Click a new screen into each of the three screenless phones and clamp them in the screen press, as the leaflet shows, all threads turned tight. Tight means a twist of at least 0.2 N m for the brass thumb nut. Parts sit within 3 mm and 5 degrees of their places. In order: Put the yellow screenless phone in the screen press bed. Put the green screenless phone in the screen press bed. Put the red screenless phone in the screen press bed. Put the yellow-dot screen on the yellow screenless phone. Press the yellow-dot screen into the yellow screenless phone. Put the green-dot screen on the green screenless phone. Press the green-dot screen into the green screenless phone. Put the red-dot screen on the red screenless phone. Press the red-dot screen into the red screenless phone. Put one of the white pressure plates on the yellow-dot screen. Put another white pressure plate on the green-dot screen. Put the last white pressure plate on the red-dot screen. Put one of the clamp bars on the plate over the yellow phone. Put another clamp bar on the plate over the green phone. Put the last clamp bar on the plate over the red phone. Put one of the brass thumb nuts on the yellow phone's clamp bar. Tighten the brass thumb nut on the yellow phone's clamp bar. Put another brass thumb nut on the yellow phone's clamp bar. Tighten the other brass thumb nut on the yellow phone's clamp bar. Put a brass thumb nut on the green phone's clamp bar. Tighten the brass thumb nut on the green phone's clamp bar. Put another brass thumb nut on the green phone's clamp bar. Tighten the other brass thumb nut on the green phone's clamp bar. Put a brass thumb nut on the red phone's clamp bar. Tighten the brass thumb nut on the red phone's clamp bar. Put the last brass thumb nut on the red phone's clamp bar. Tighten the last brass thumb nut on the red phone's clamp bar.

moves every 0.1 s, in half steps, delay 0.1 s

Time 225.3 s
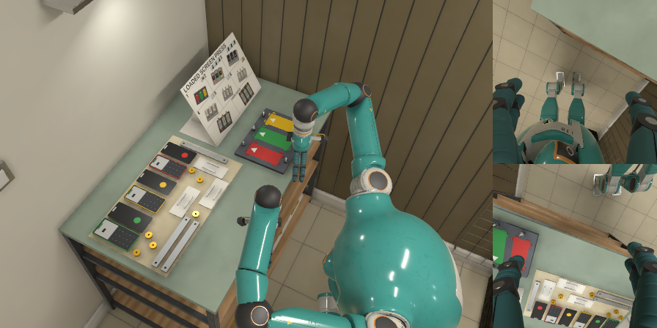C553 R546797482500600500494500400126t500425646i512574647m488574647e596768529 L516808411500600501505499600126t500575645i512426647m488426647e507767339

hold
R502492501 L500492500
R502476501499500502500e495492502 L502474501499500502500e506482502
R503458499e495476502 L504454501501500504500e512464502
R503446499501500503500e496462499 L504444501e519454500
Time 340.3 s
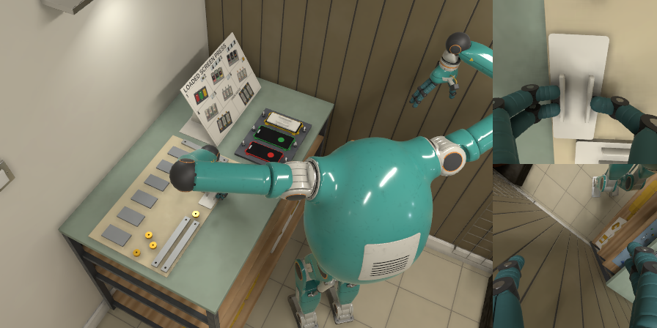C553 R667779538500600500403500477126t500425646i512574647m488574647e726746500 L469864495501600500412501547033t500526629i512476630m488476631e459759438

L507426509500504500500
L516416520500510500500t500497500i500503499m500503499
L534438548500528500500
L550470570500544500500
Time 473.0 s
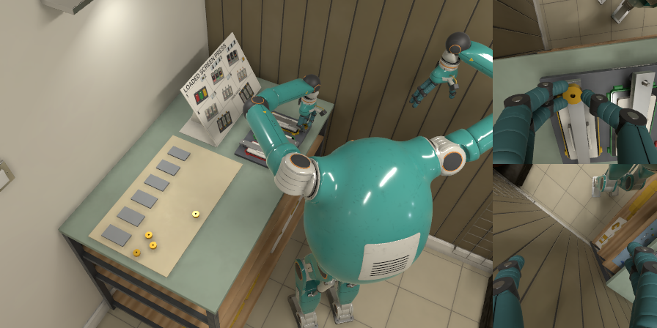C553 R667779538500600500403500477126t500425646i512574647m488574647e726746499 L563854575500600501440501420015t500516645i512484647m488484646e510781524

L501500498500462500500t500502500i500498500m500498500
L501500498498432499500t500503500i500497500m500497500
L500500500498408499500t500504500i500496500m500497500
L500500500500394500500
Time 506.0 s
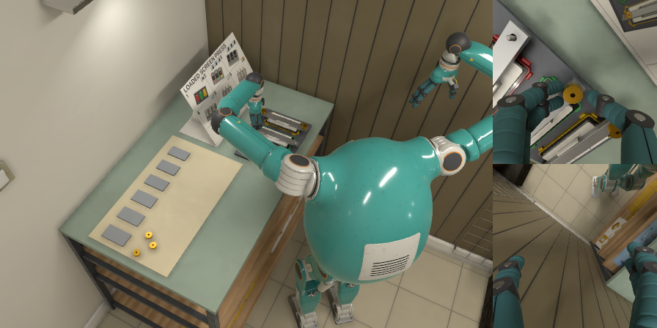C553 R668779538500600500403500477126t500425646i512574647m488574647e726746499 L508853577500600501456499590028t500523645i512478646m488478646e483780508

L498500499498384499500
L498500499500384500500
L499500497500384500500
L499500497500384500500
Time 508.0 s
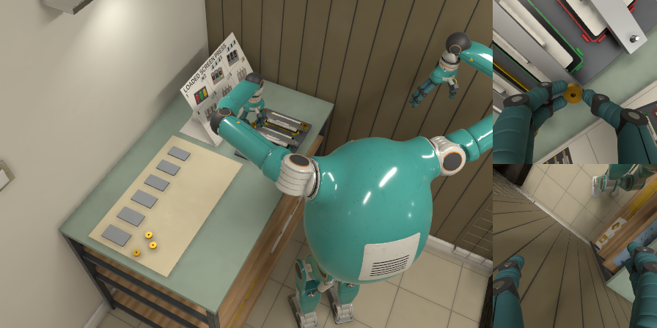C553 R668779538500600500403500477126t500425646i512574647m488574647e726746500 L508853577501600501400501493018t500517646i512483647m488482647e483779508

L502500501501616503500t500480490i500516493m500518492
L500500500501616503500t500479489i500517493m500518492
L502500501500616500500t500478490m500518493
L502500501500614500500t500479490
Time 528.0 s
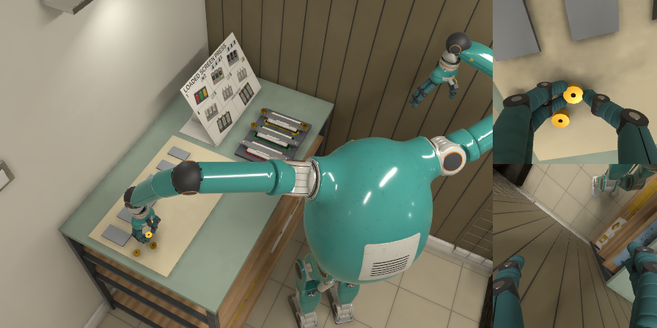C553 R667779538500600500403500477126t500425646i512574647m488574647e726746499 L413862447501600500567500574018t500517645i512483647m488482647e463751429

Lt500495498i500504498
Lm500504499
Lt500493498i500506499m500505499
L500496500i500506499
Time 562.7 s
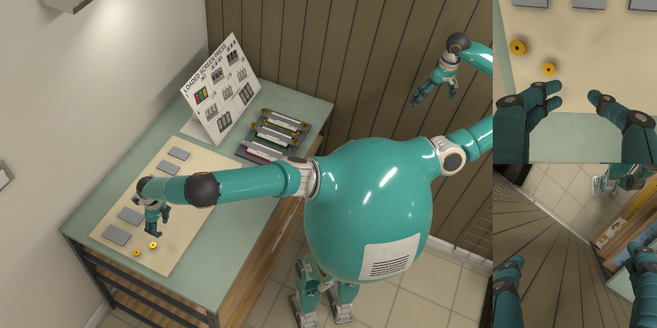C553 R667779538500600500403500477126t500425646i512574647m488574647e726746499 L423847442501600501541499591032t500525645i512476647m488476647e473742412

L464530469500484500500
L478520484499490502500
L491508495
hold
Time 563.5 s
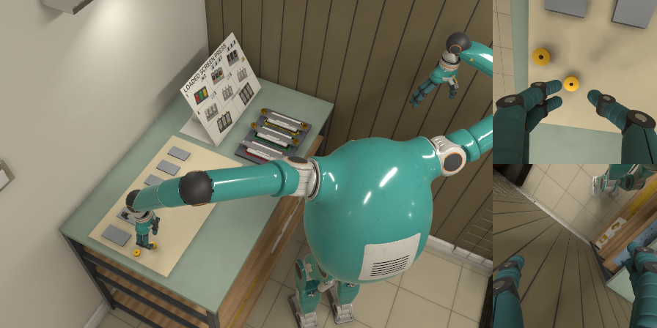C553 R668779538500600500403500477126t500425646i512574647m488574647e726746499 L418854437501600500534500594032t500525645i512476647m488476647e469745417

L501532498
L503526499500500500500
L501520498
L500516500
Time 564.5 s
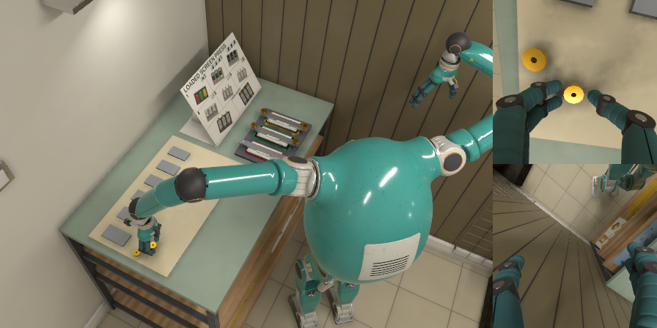C553 R668779538500600500403500477126t500425646i512574647m488574647e726746499 L418862436500600500534500594032t500525645i512476647m488476647e466748421

Li500506500m500505500
Lt500495500i500505500m500505500
Li500505500m500505500
Lt500498500i500501500m500505500
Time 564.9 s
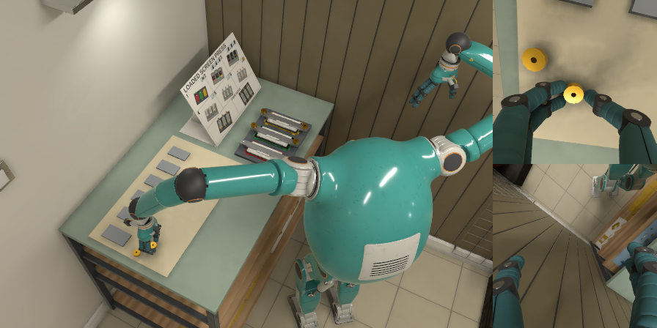C553 R667779538500600500403500477126t500425646i512574647m488574647e726746499 L418862436500600500534500594020t500519645i512482647m488483647e466748421

Lt500501500m500502500
Lt500496499i500503499m500502499
Lt500492497i500506498m500504498
hold
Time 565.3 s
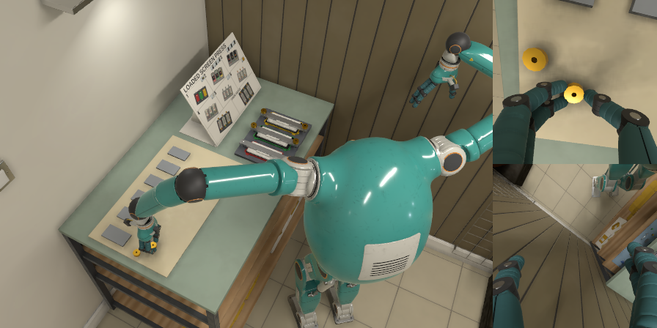C553 R667779538500600500403500477126t500425646i512574647m488574647e726746499 L418862436500600500533500594019t500519646i512482647m488484647e466748421

Li500506498
Lt500494498
hold
hold
L500472500
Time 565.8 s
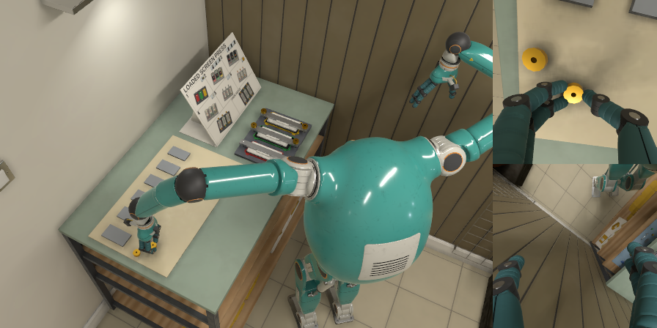C553 R667779538500600500403500477126t500425646i512574647m488574647e726746499 L418862436500600500534500594017t500518645i512483647m488484646e466748421

L501444503500498500500
L512422515500492500500
L525416536500482500500
L545442566498460499500
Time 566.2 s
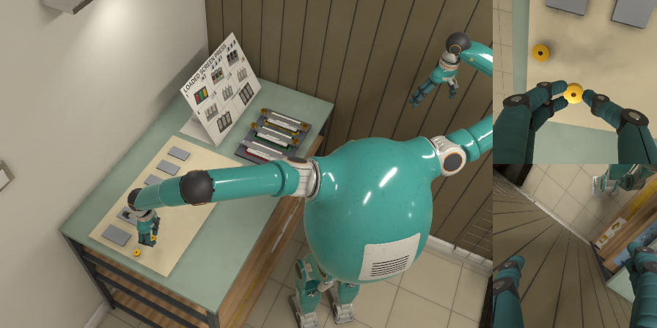C553 R667779538500600500403500477126t500425646i512574647m488574647e726746499 L421847440500600500527500596017t500518645i512483647m488484646e472741414

L561478593498440499500t500493498i500507498m500505499
L569498607498432499500t500492497i500508497m500506498
L571498607498428499500
L569498605498428499500
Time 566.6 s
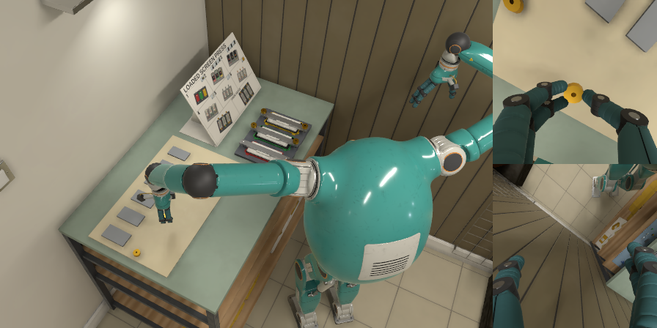C553 R667779538500600500403500477126t500425646i512574647m488574647e726746499 L435844463500600499479501598017t500518645i512483647m488485646e472738419

L569496605500428500500
L569498607500428500500
L569498607500428500500
L569498607500428500500
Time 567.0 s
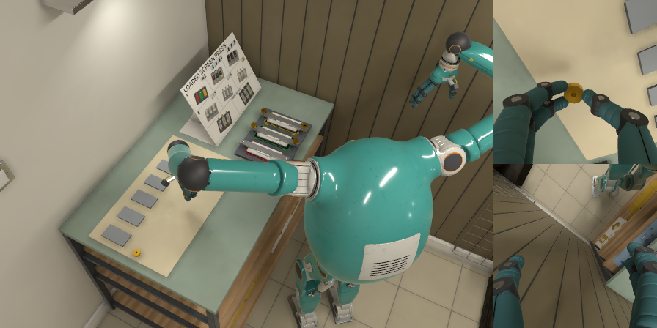C553 R667779538500600500403500477126t500425646i512574647m488574647e726746499 L450843486500600499432501574017t500518645i512483647m488485646e466743427

L569496607500428500500
L567496606500428500500
L569498607500428500500
L570498609500428500500e479558590
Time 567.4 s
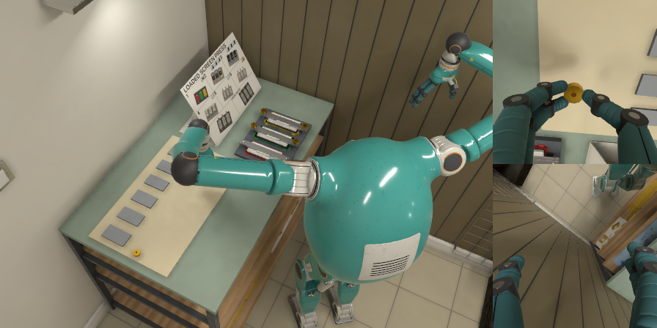C553 R667779538500600500403500477126t500425646i512574647m488574647e726746499 L465843510501600500404501529017t500518645i512483647m488485646e460755441

L569496607499430502500
L569496607499430502500
L568498604502430501500
L566500603502432501500
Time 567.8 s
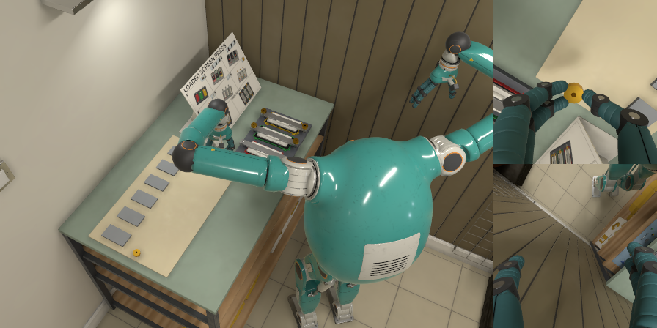C553 R667779538500600500403500477126t500425646i512574647m488574647e726746499 L480842533501600500403500477017t500518645i512483647m488485646e459767464

L563502598500436500500
L557506586500448500500
L547508571502462501500
L536510555502472501500
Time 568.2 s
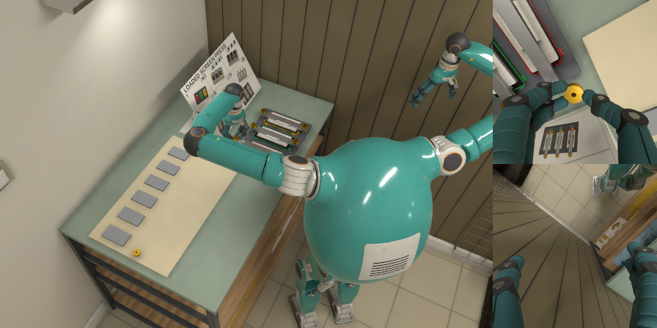C553 R668779538500600500403500477126t500425646i512574647m488574647e726746499 L492843553501600500419500441017t500518645i512483647m488485646e465774484

L527510539500478500500
L514506522
hold
L500500500502500501500
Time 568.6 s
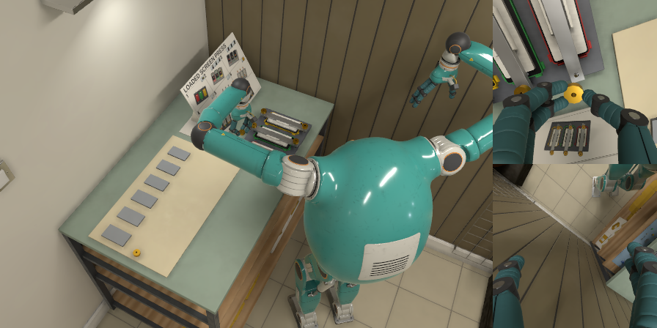C553 R668779538500600500403500477126t500425646i512574647m488574647e726746499 L496845558501600500425500433017t500518645i512483647m488485646e468777489

hold
hold
L504512489500490500500
L507522479500480500500
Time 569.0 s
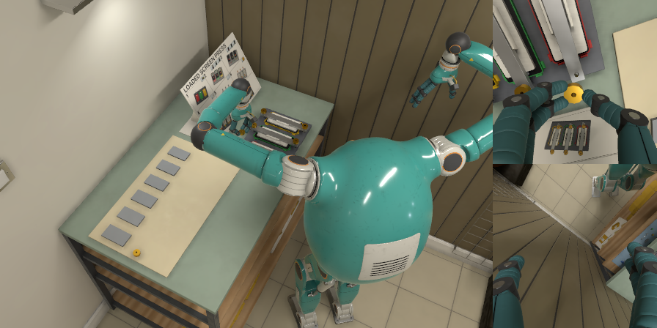C553 R668779538500600500403500477126t500425646i512574647m488574647e726746499 L496846557500600501427500431017t500518645i512483647m488485646e468777489

L505526485500486500500
L502524494
L501522498
L500518500
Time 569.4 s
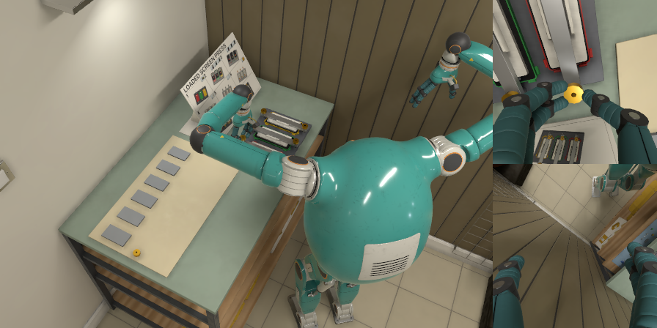C553 R667779538500600500403500477126t500425646i512574647m488574647e726746499 L497851555500600500432500427017t500518645i512483647m488485646e468779488

L501514503
L500512500
hold
L498502499
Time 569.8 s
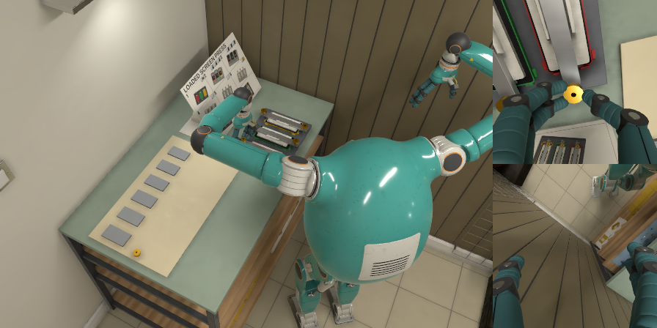C553 R668779538500600500403500477126t500425646i512574647m488574647e726746499 L497853555500600501432501427017t500517645i512483646m488485646e468780488

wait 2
L498502499500516500500t500488496i500512496m500509497e501492503
L500502500500536500500t500485494i500514495m500511496
L500502500500560500500m500511496
L500502500500584500500
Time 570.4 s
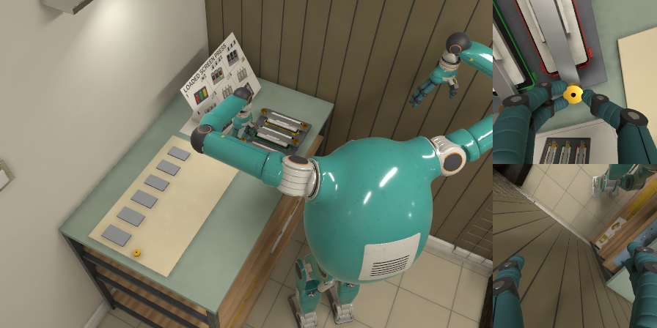C553 R668779538500600500403500477126t500425646i512574647m488574647e726746499 L497853555500600501419501441016t500517645i512483646m488485646e468779488

L500502500500600500500i500515495
L500502500500608500500
L502502501500612500500
L502502501500614500500
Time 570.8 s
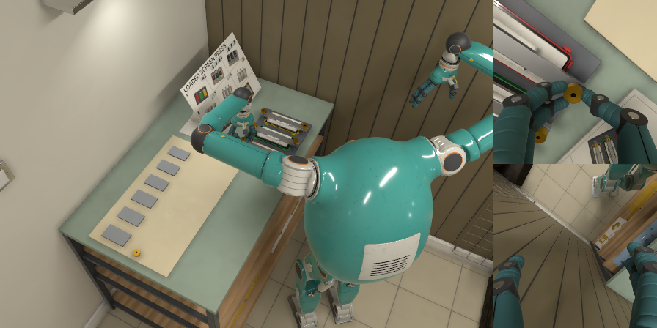C553 R668779538500600500403500477126t500425646i512574647m488574647e726746499 L497853556500600501401500511015t500517645i512483646m488485646e468779488

L501502498500614500500
L501502498502612501500
L501502498502612501500e499492502
L501502498500612500500
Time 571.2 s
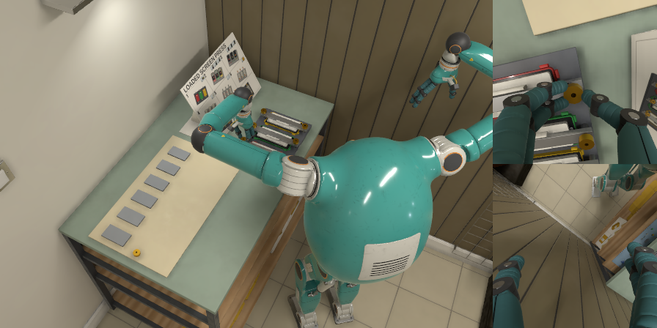C553 R668779538500600500403500477126t500425646i512574647m488574647e726746499 L498853556500600501442500581015t500517645i512483646m488486646e468779489

L501502498500612500500
L501502498500612500500
L499502496502614501500
L499502496502614501500
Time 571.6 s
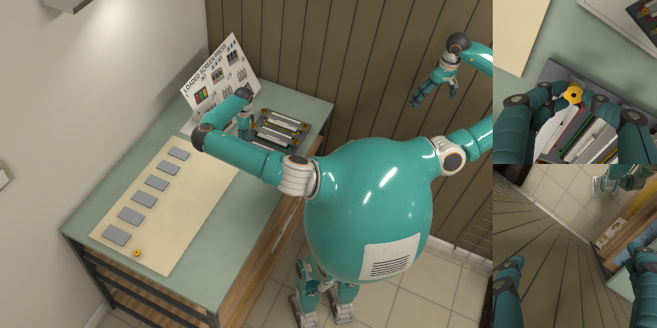C553 R668779538500600500403500477126t500425646i512574647m488574647e726746499 L498853556501600500521500598015t500517645i512483646m488486646e468778489

L499502497500614500500
L499502497500612500500
L499502497500612500500e500492500
L499502497500612500500
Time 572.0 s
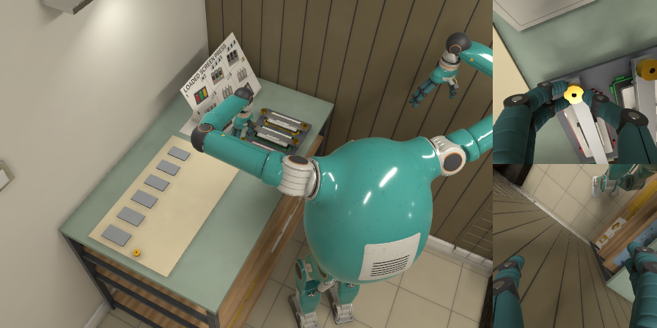C553 R668779538500600500403500477126t500425646i512574647m488574647e726746499 L498853555500600501587499549015t500517645i512484646m488486646e468778489

L499502497500612500500
L499502497500612500500
L498502499500612500500
L498502499501612498500
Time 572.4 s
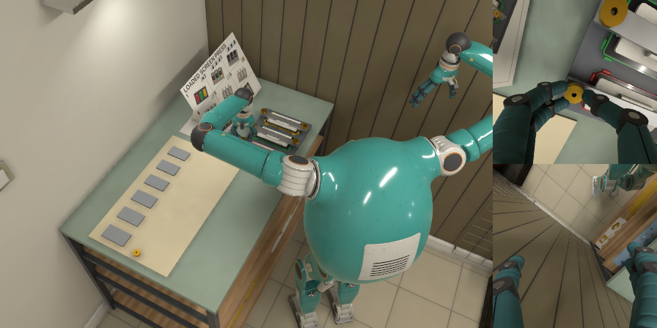C553 R668779538500600500403500477126t500425646i512574647m488574647e726746499 L498853555500600500595500467015t500517645i512483646m488486646e468777489

L498502499501612498500
L498502499500612500500
L498502499502610501500
L498502499500608500500e500492500
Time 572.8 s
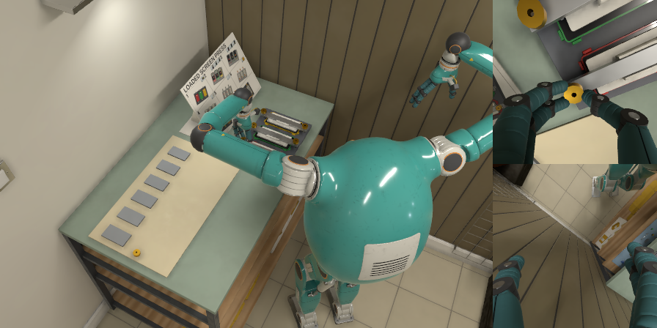C553 R668779538500600500403500477126t500425646i512574647m488574647e726746499 L497853555500600500539500408015t500517645i512483646m488486646e468778488

L498502499500594500500
L498502499500574500500
L498502499500544500500
hold
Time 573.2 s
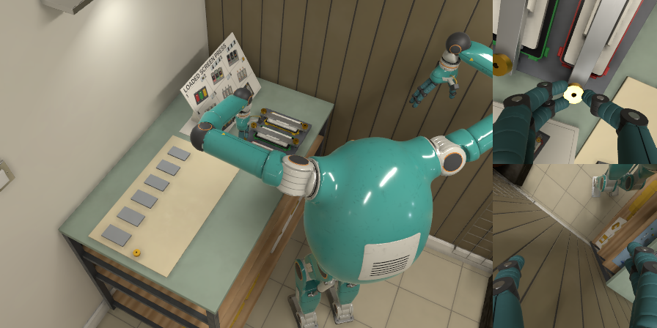C553 R668779538500600500403500477126t500425646i512574647m488574647e726746499 L497853555500600501477501403015t500517645i512483647m488486646e468777488

hold
hold
L501502498t500492497i500507497m500505498
L501502496500494500500t500501500i500501500m500501500
L501502496500476500500t500502500i500499500m500499500
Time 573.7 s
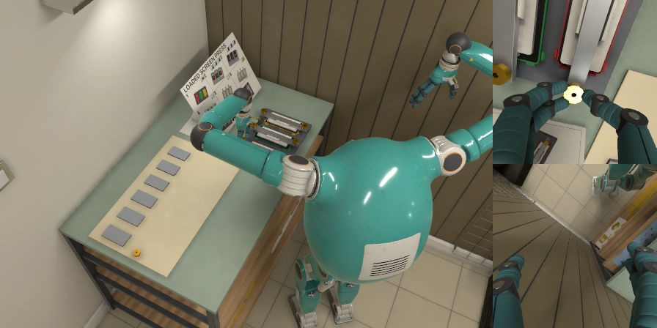C553 R668779538500600500403500477126t500425646i512574647m488574647e726746499 L497853555500600501474501403016t500517645i512483647m488485646e468777488

L503502497498446499500t500503500i500498500m500498500
L503502497498418499500t500504500i500497500m500497500
L503500499500398500500i500497500
L504498501500390500500t500501500
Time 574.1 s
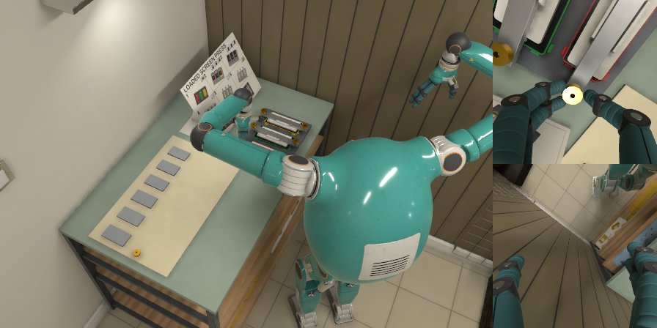C553 R667779538500600500403500477126t500425646i512574647m488574647e726746499 L498854554500600500521500402024t500521645i512480647m488481647e468777488

L503498503500386500500m500500499
L501500503500386500500m500498500e501496503
L501500503500386500500
L501498503500384500500t500501500
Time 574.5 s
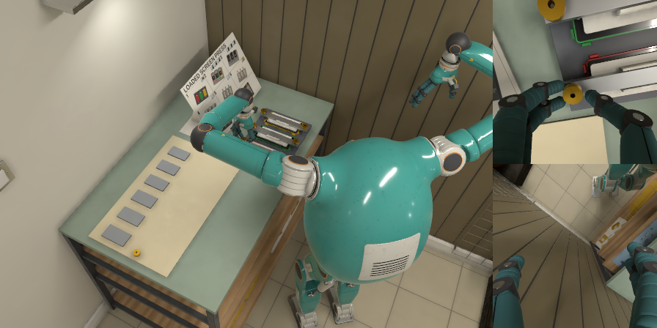C553 R667779538500600500403500477126t500425646i512574647m488574647e726746499 L498854555500600501587500451025t500522645i512478647m488480646e468777489

L501500503498384499500m500499500
L499500502498384499500m500499500
L499500502500384500500m500499500
L499500502500386500500m500499500
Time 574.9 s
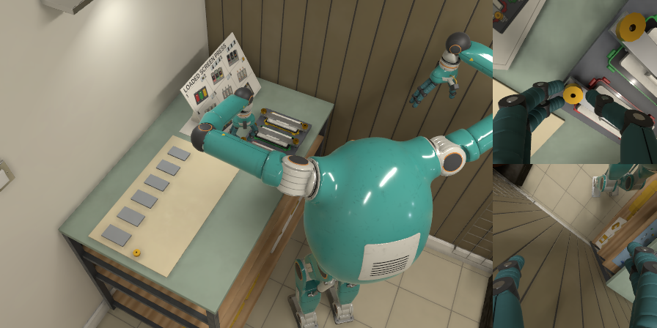C553 R667779538500600500403500477126t500425646i512574647m488574647e726746499 L498853555501600500594499535027t500522645i512478647m488479646e468778489

L497500501500386500500e501496503
L497500501500386500500t500501500
L497498501500384500500
L498500499498384499500
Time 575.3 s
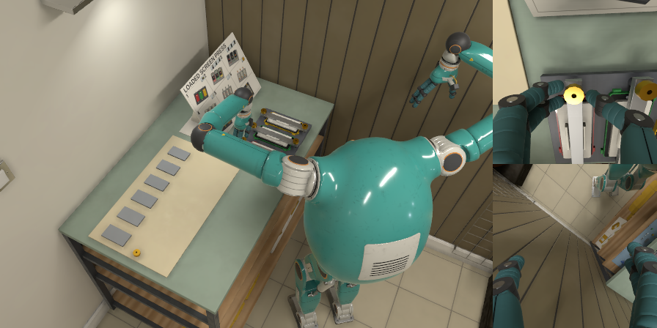C553 R668779538500600500403500477126t500425646i512574647m488574647e726746499 L498853556500600501534499594028t500523645i512478647m488478646e468778489

L497500501498384499500
L498500499498384499500
L498500499499386502500
L499500497499386502500
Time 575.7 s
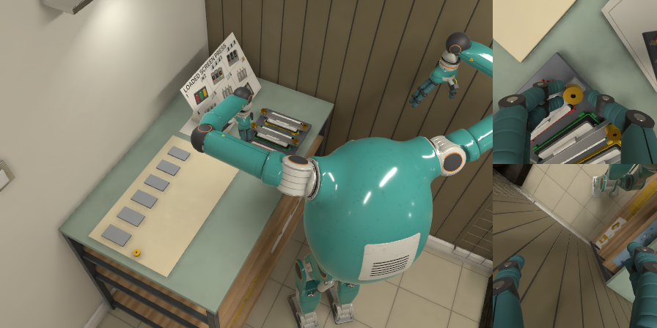C553 R667779538500600500403500477126t500425646i512574647m488574647e726746499 L497853556501600500450500587028t500523645i512478647m488478646e468779489

L501500498500384500500e498496499
L499500497500384500500
L498500499500384500500
L499500497500386500500
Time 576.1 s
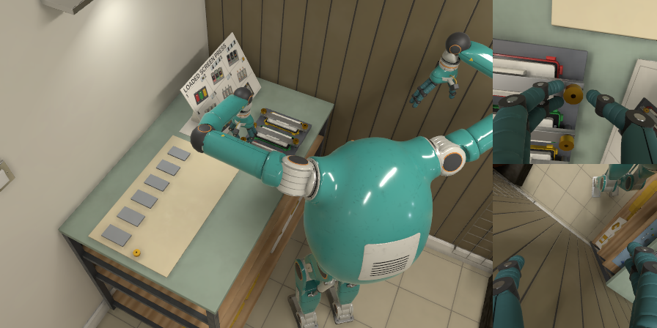C553 R668779538500600500403500477126t500425646i512574647m488574647e726746500 L497853555500600501402500518028t500523645i512478647m488478646e468779488

L501500498499386497500
L501500498501396498500
L501500498500412500500
L501500498500440500500
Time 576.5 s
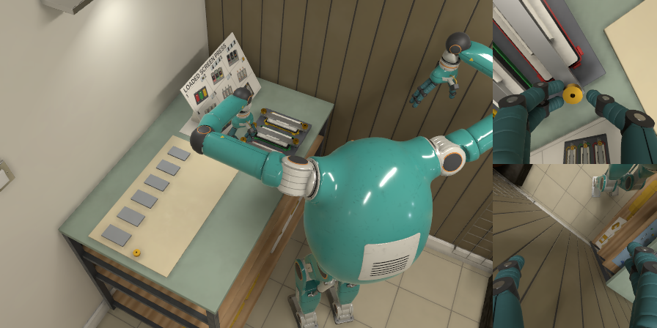C553 R667779538500600500403500477126t500425646i512574647m488574647e726746500 L497853555500600501418501442028t500523645i512478647m488478646e467780487

L500500500500472500500
L500500500
hold
hold
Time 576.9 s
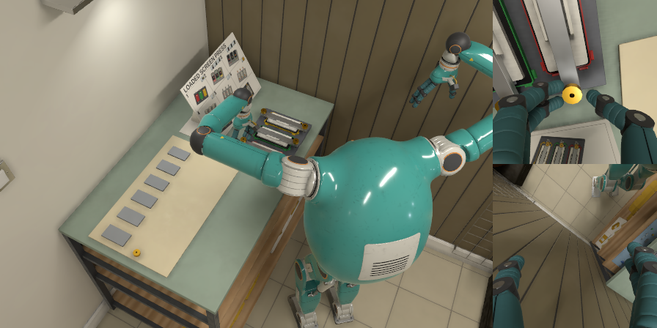C553 R667779538500600500403500477126t500425646i512574647m488574647e726746500 L497853555500600501431501427028t500523645i512478647m488478646e467780487

L500500500500506500500t500496500i500506500m500505500
L500500500500516500500e501492503
L500500500500540500500t500496500
L499500502500568500500t500496501i500501500m500499500
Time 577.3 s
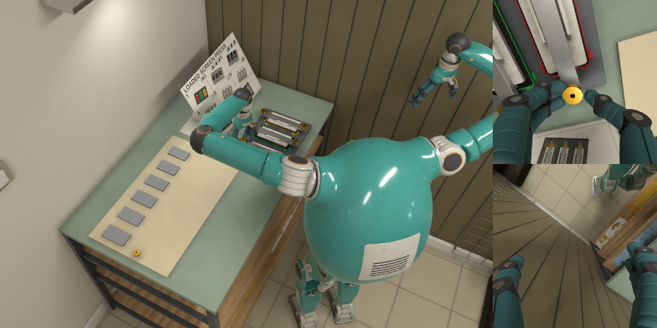C553 R668779538500600500403500477126t500425646i512574647m488574647e726746499 L497853555500600501421501438021t500520645i512482647m488482647e468779488

L499502502500592500500t500496500i500501499
L497500501500608500500t500495500
L499500502500614500500t500496498i500505498m500505499
L501500503500614500500t500488495i500512496m500513496
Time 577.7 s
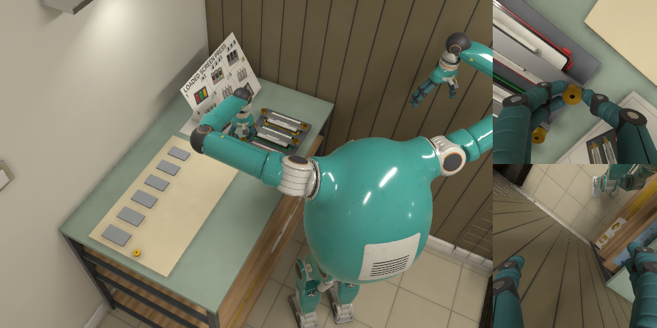C553 R667779538500600500403500477126t500425646i512574647m488574647e726746499 L497853555500600500401500510018t500517646i512482647m488480647e468779488

L503500503502614501500t500481490i500518493m500520493
L503498503502616501500t500479489i500518493
L503498503500614500500t500478489m500519493e502492505
L503498503500614500500i500515494
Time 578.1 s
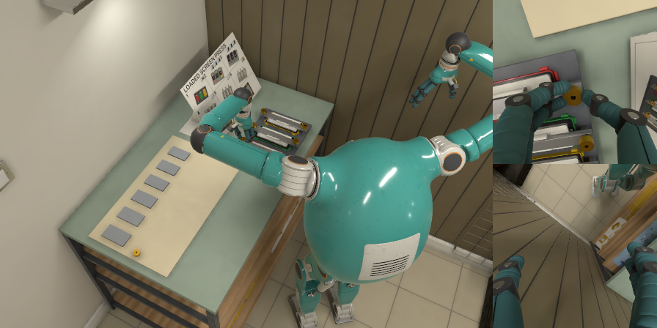C553 R667779538500600500403500477126t500425646i512574647m488574647e726746499 L497853555500600500442500582015t500516645i512486646m488483646e468779489

L506498502500616500500
L506498500500616500500
L506498500501616498500
L507498498501616498500
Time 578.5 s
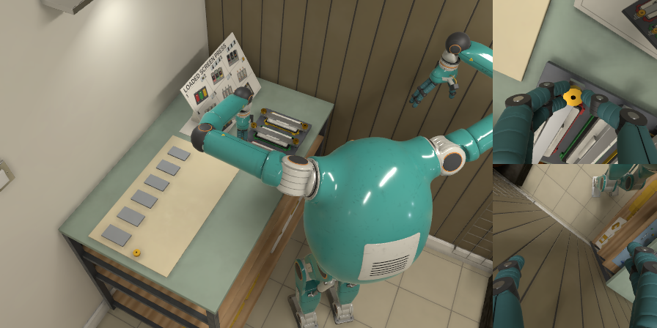C553 R667779538500600500403500477126t500425646i512574647m488574647e726746499 L497853556500600500525500597015t500516645i512486646m488483646e468779489

L506498496503616499500
L506498496502614501500e500492500
L504498495500614500500
L505498493500616500500
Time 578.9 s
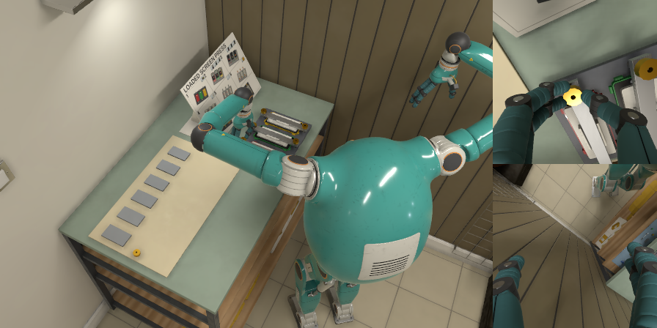C553 R667779539500600500403500477126t500425646i512574647m488574647e726746499 L498853556500600501590500543015t500516645i512486646m488483646e468778489

L503498492500614500500
L501498492500616500500
L501498492500614500500
L498498493500614500500
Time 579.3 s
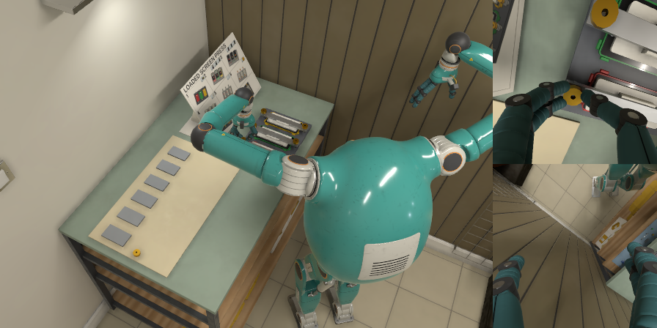C553 R667779539500600500403500477126t500425646i512574647m488574647e726746499 L498853556500600501592500460015t500516645i512486646m488483647e468778489

L496498492498616499500
L496498494500616500500e498490499
L496498494500614500500
L493498495499610502500
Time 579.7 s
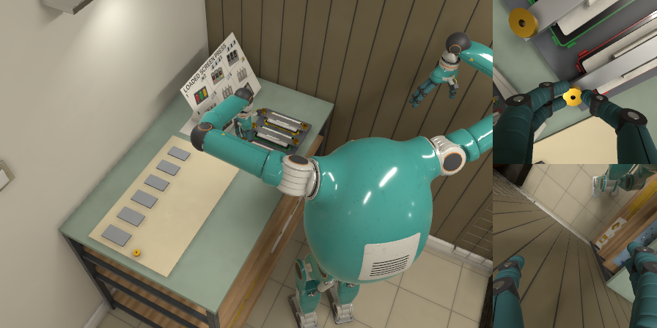C553 R668779538500600500403500477126t500425646i512574647m488574647e726746500 L498853555501600501529501404015t500516645i512486646m488483647e468777489

L493498495499596502500
L494498498500576500500
L494498498500544500500
hold
